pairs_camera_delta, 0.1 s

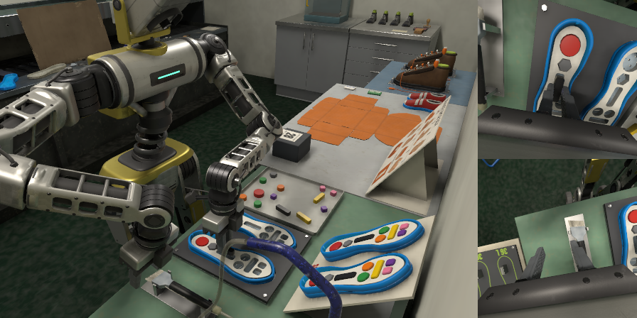R -194 237 754, -24 74 62, 55 -42 72, 50. L -35 220 919, 1 86 51, 54 -43 72, 15. Base. Camera 1512, -1 -86 -51

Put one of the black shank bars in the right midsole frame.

R: position x=+0 y=+0 z=+0 | L: position x=+0 y=+4 z=+3 rotation rx=+0.0 ry=-0.1 rz=-0.1 grip=-6 | base forward=+0 left=+0 turn_left=+0.0
